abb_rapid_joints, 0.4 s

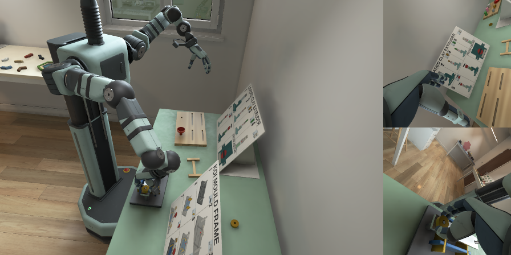R joints 101 3 -26 56 -67 -74 -136, 467 -283 85, 0 1 -100, -100 -2 0, 22, tips 13 22 104, 20 55 105, 6 57 105, -9 34 52. L joints 167 69 48 135 77 -6 -28, 400 299 330, 0 0 -100, -100 0 0, 81, tips 13 10 103, 18 -89 104, 3 -89 105, -11 -90 102. Torso joints 766. Base. Camera 826 -723 792, -32 73 -60, 90 43 6
T_ROB_R: MoveAbsJ [101.2,2.7,-26.0,56.5,-67.5,-73.7,-136.0], vmax, fine, tool0;
T_ROB_R: g_MoveTo 22.0;
T_ROB_R: Set_thumb [12.9,21.6,104.0];
T_ROB_R: Set_index [19.9,55.3,105.1];
T_ROB_R: Set_middle [5.5,57.1,105.3];
T_ROB_R: Set_ring [-8.8,33.9,51.9];
T_ROB_L: MoveAbsJ [166.7,68.8,47.7,134.8,77.4,-6.1,-28.5], vmax, fine, tool0;
T_ROB_L: g_MoveTo 80.6;
T_ROB_L: Set_thumb [12.6,10.3,103.3];
T_ROB_L: Set_index [17.7,-89.0,104.3];
T_ROB_L: Set_middle [3.3,-89.5,105.3];
T_ROB_L: Set_ring [-10.6,-90.1,102.1];
Set_torso [765.9];
Set_base [0.0,0.0,0.0];

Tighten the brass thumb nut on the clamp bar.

T_ROB_R: MoveAbsJ [105.1,17.6,-10.3,62.3,-54.1,-70.7,-116.4], vmax, fine, tool0;
T_ROB_R: g_MoveTo 6.8;
T_ROB_R: Set_thumb [13.5,33.2,101.5];
T_ROB_R: Set_index [18.9,49.9,103.6];
T_ROB_R: Set_middle [4.5,50.1,103.3];
T_ROB_R: Set_ring [-8.8,34.9,48.6];
T_ROB_L: MoveAbsJ [166.6,68.8,47.6,134.7,77.3,-6.1,-28.5], vmax, fine, tool0;
Set_base [0.1,-0.1,0.0];
